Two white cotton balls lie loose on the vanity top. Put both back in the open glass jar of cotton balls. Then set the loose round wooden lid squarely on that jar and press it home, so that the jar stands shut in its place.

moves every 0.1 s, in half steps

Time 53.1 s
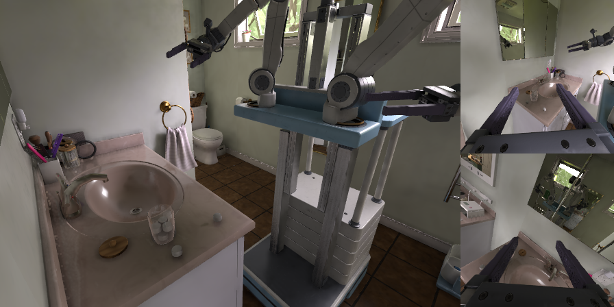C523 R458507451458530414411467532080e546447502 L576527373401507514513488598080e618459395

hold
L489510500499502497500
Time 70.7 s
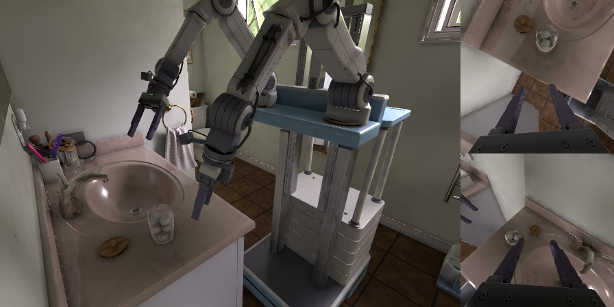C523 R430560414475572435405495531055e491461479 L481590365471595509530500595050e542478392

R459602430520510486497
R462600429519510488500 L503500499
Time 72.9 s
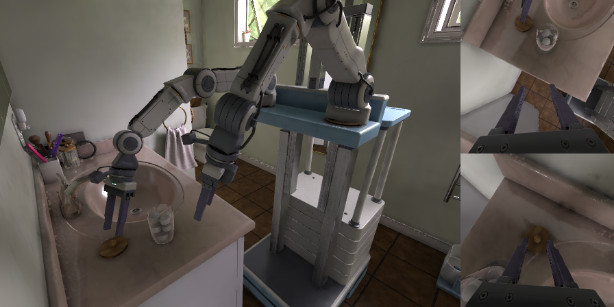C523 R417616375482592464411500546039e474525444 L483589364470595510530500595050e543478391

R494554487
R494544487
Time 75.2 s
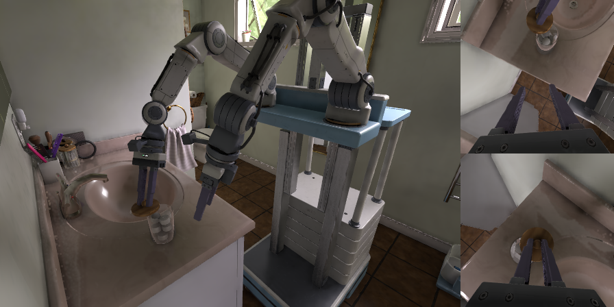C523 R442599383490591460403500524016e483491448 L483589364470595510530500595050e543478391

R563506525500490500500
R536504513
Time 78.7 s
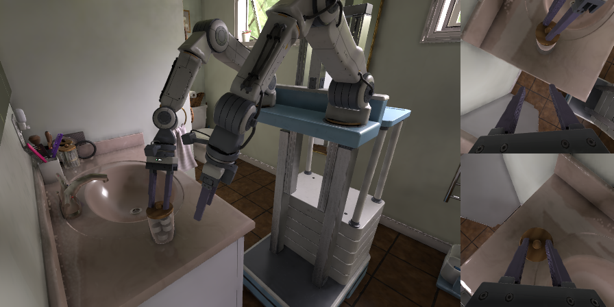C523 R448603385492591460402500521038e485490447 L483589364470595510530500595050e543478391

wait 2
R499498502
R501480509
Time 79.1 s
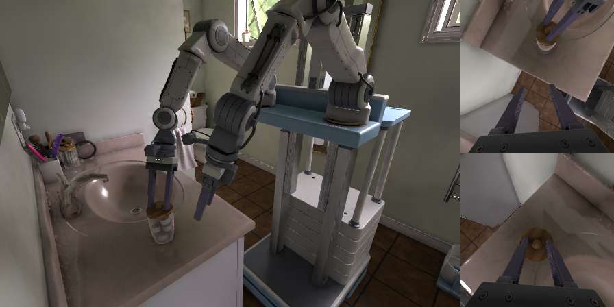C523 R448603385492591460402500521038e485490447 L483589364470595510530500595050e543478391

R505456517
R512424532500500500503
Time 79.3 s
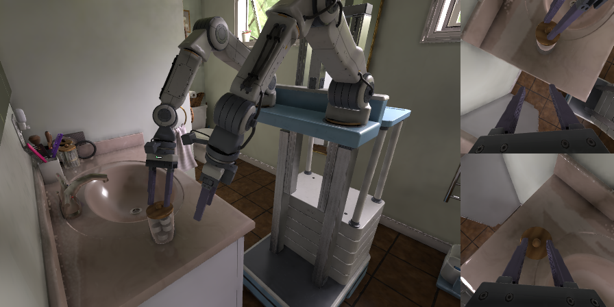C523 R448602386492591460402500521038e486487448 L483589364470595510530500595050e543478391

R520406544500500500509
R529402555
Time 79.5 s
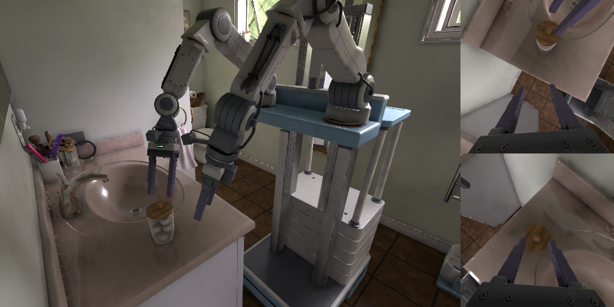C523 R449592390491591459402500521047e488480452 L483589364470595510530500595050e543478391

R535408557
R533428550
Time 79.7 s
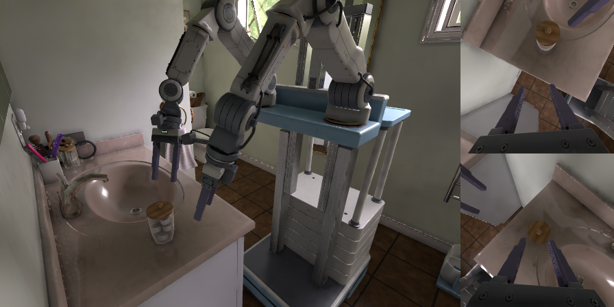C523 R452584395491591459402500521047e492472458 L483589364470595510530500595050e543478391

R525448537
R515472523
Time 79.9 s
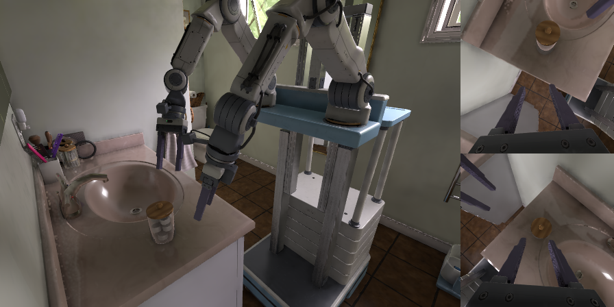C523 R455578398491591459402500521047e495467461 L483589364470595510530500595050e543478391

R507488509502500501503
hold
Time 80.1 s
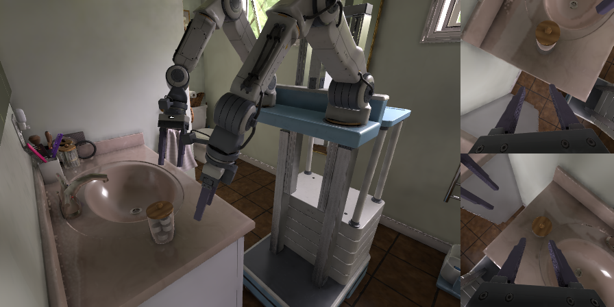C523 R456577400491591459402500521050e496466463 L483589364470595510530500595050e543478391

R500500500500500500500
R500500500
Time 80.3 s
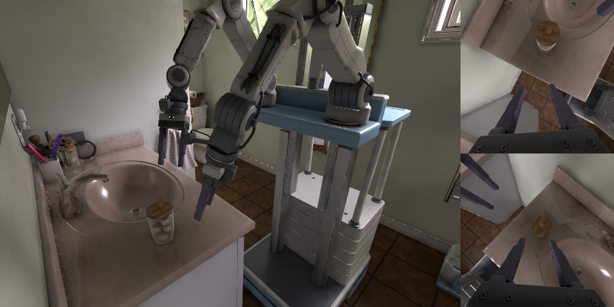C523 R456577399491591460402500521050e496466463 L483589364470595510530500595050e543478391

hold
hold
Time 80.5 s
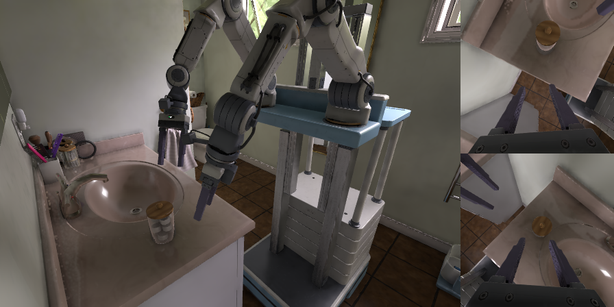C523 R456577400491591459402500521050e496466463 L483589364470595510530500595050e543478391

hold
hold
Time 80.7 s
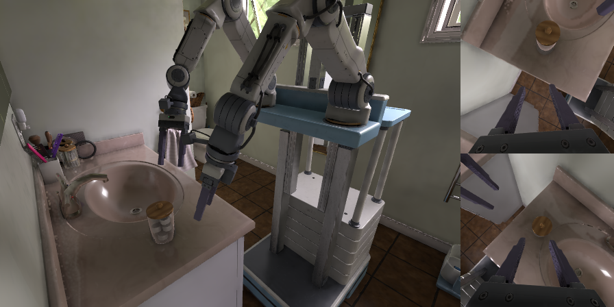C523 R456577400491591459402500521050e496466463 L483589364470595510530500595050e543478391

hold
hold
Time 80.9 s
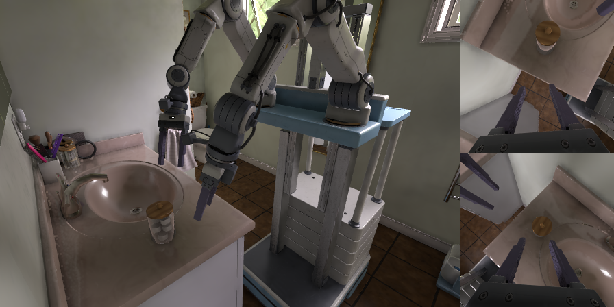C523 R456577400491591460402500521050e496466463 L483589364470595510530500595050e543478391

hold
hold
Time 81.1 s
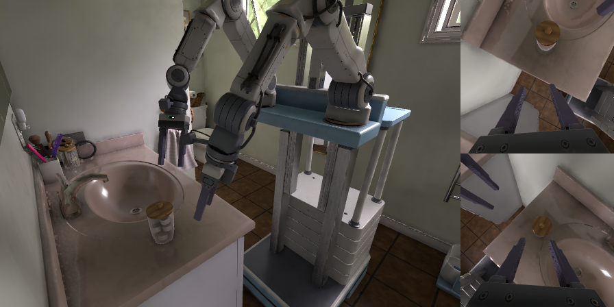C523 R456577400491591460402500521050e496466463 L483589364470595510530500595050e543478391

done
